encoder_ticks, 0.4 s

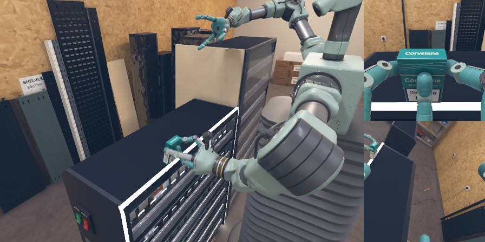R joints 145 36 -140 97 17 44 164, 525 -50 527, 23 93 -29, 97 -21 12, 142, tips 0 -82 147, 71 41 147, -71 41 147. L joints 6 98 -67 139 -45 -82 -82, 390 413 215, 100 -3 -2, -2 -87 49, 40, tips 0 35 146, 30 -23 149, 9 5 130. Torso joints 406. Camera 57 902 616, 48 -76 -45, -85 -53 0
3703,2462,456,3155,2240,2551,3914,142,0,-82,147,71,41,147,-71,41,147,2119,3168,1285,3634,1535,1119,1118,40,0,35,146,30,-23,149,9,5,130,406

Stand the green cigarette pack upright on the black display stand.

3704,2462,456,3156,2240,2550,3914,142,0,-82,147,71,41,147,-71,41,147,2168,3127,1462,3602,1758,1379,867,25,0,27,144,24,-14,147,9,5,130,406
